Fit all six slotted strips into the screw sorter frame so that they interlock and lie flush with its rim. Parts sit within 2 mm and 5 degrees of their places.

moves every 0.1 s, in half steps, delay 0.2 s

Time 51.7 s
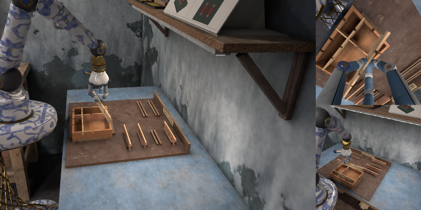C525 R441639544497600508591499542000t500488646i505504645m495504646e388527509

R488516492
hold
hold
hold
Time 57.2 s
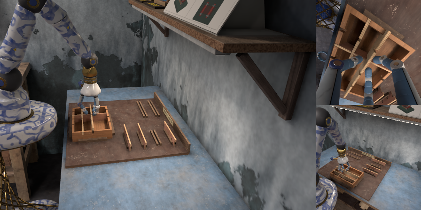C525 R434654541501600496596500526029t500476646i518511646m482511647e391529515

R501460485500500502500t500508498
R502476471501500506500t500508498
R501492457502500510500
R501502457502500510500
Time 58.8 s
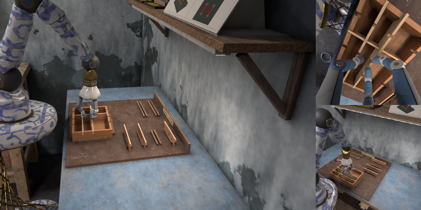C525 R434653530494600498596506526025t500479647i518511645m482510646e391528509

Ri501500502
Rm498502502
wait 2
R500478498
R507454494i502501502
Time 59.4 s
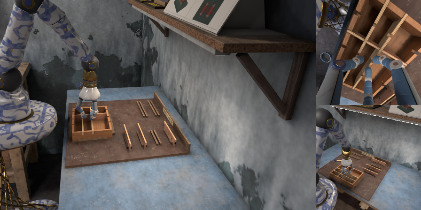C525 R434654530495600498596506526025t500479647i518510646m483510646e391528509

R536450476i500501500
R568464455i499500499m500500499
R590482443500500498500
R595494438m501499499
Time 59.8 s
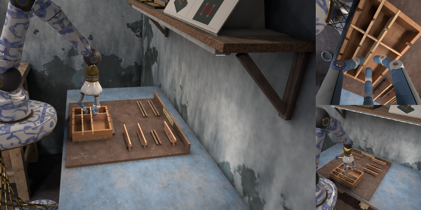C525 R438646527494600498596506526027t500479647i519511648m481511647e387527508

R593500436499500496500
R593502438501500496500
R595502438
R595502438499500496500
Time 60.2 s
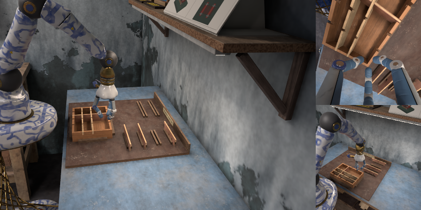C525 R458644514495600498596505526026t500479647i518510647m482511646e397532502

R590508441499500494500
R579516449e549548470
R554530464
R527540482
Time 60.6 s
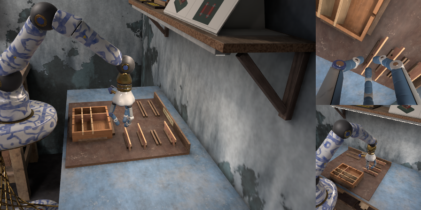C525 R478645501497600499596503526026t500479647i518510647m482510646e409540496

R509528496
hold
hold
hold
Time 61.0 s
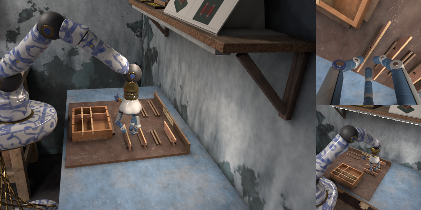C525 R483651497498600499596503526026t500479647i518510647m482510646e415547493

hold
R498514500
R498530500t500504500i497498500m502499500
R498536500t500506500i495497500m504498500
R498530500
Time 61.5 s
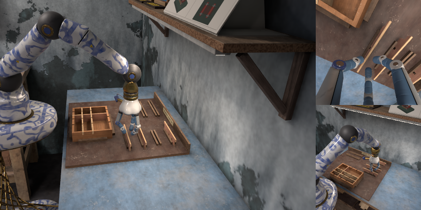C525 R483652497498600499596502526026t500479647i518510647m482510646e415548493

R498518500500500498500t500506500i495497500m504498500
Rt500506500i495497500m504497500
Rt500506500i495497500m504497500
Rt500501499i499499499m504497500
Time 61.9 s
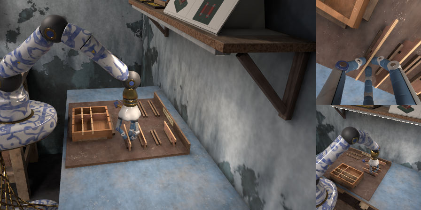C525 R483658497499600499596502526015t500485647i513508647m486509646e418550492

Rm505497500
Rt500508496i492494495m507496496
Rt500519491i480488488m517490488
Rt500527484i471482478m525484478
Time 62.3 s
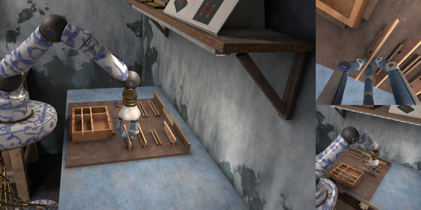C525 R483658497499600499596501526010t500487647i511507647m489507647e417550492

Rt500528481i472482475m526483476
Rt500527482i474482476m525483477
hold
Rt500526483
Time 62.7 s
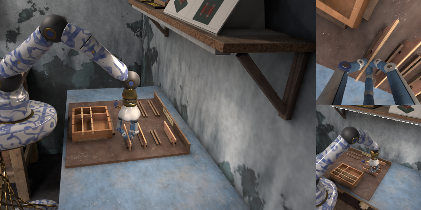C525 R483659497499600499596502526001t500490646i504506644m494506644e418550492

R500496500
R500478500
R500454500
R498426502
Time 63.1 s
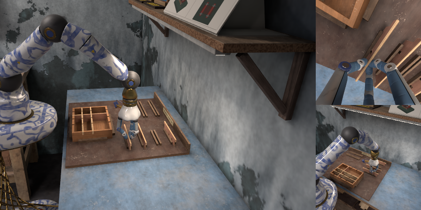C525 R483658497499600499596502526001t500490646i504506644m494506644e417550492

R490412510500504500500
R464428532500518502500
R436458558501536504500
R423482573497554507500
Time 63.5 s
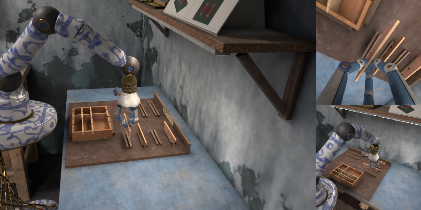C525 R481642499499600498597501524001t500490646i504506644m494506644e411543494

R418494576495568507500
R416500578496578509500
R414500579496584509500
R418500578493584507500
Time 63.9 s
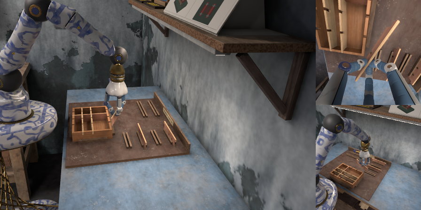C525 R467639512496600498599504489001t500490646i504506644m494506644e401534503

R416500578491586508500
R416500578491582508500
R416500576489578508500
R420498576491566506500
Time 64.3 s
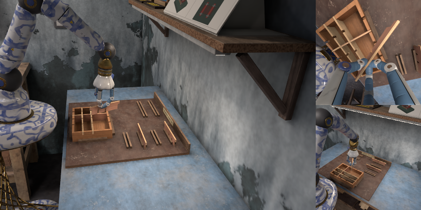C525 R446639531489599498569506428001t500490646i504506644m494506644e392529513

R426500568493552506500
R445510550495536505500e492496510
R469520529498518502500
R488516513
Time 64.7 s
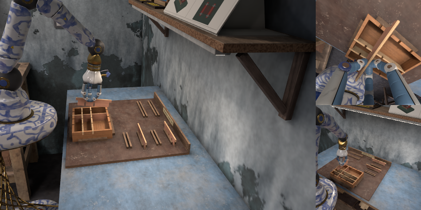C525 R430639546485599497531502405001t500490646i504506644m494506644e385526518

hold
R500500500
hold
hold
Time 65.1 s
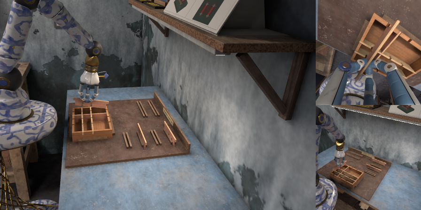C525 R427642549484599498526502404001t500490646i504506644m494506644e385527519

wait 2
R496504499500500498500
R493510497500498498500
R495516497
R500520500
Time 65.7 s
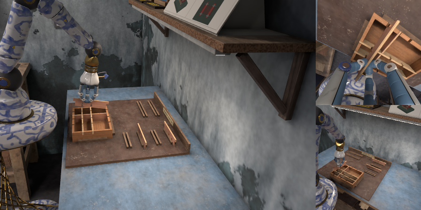C525 R427643549485599498526502404001t500490646i504506644m494506644e385527519

R500520500
R498520498498500502500
R498514500500500500500
R500508502502500498500
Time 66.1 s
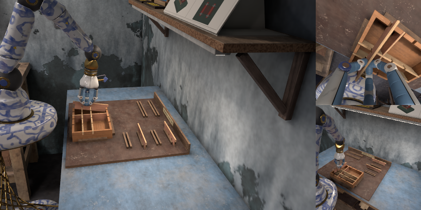C525 R427646549485599498527502404001t500490646i504506644m494506644e387527520

R500506500503500493500
R500508498502500491500
R500510498502500489500
R500512498503500487500
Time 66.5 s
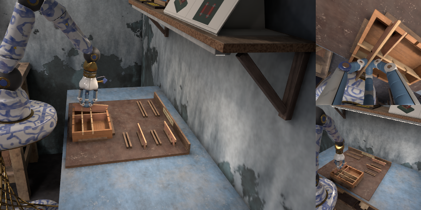C525 R426649549487599498527502404001t500490646i504506644m494506644e388528520

R498512498503500487500
R496512499503500485500
R495512497503500485500
R495510497503500487500
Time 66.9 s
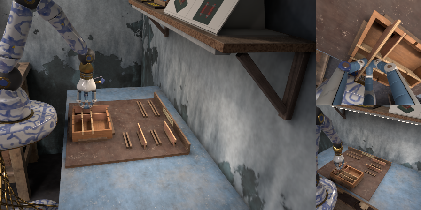C525 R426651549496600501528502404001t500490646i504506644m494506644e385527520

R496506499502500491500
hold
hold
hold
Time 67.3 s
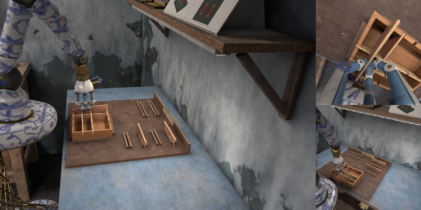C525 R426652549504600503528502404001t500490646i504506644m494506644e382526520

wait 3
R498502498498500502500
R495504497497500505500
R493508497
R495514497t500520488i480486484m519487485
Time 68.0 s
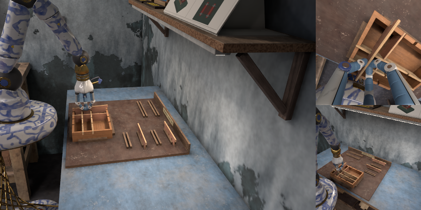C525 R425653549504600503528501404001t500490646i504506644m494506644e382526520

Rt500507497i493495496m507495496
Rt500499500i501500500m499500500
Rt500499500m499501500
Rt500499500i501501500m499501500
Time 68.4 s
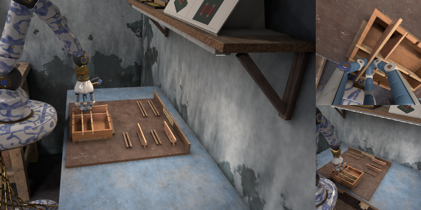C525 R425654548503600502528501404002t500489647i505506645m494506644e383526520

Rt500499499i501501499m499501499
R500500500t500495499i505502500m495502500
Rt500491499i509503501m492503501
Ri510503502m492503502
